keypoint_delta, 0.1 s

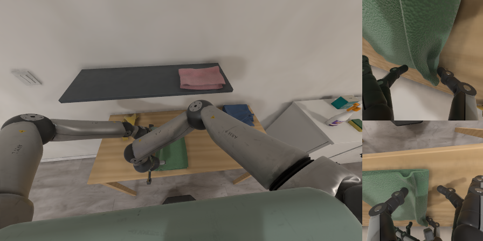R -153 730 239, 2 95 30, -100 5 -8, 60, tips 0 -40 145, 23 100 132, 0 38 146, -23 103 129. L -143 731 453, 33 81 49, -94 33 10, 60, tips 0 40 145, 23 -102 129, 0 -38 147, -23 -102 129. Base. Head -6 52. Camera 765, 0 79 61, 100 0 0

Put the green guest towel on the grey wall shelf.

R494495499505499500496499499t500499500i500503497m500501500r500500500 L490496499507499499498501500t500500500i500500500m500500500r500499500 E500499
